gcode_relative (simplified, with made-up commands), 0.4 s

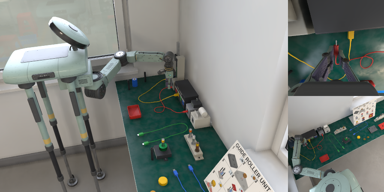R 773 148 95, -1 0 -100, -9 -100 0, 12. Base. Camera 322 -1508 1175, 12 82 -56, 98 -19 -6

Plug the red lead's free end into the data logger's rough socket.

G91 G1 X3.0 Y2.4 Z-34.9 A0.4 B0.0 C4.3 S0.0
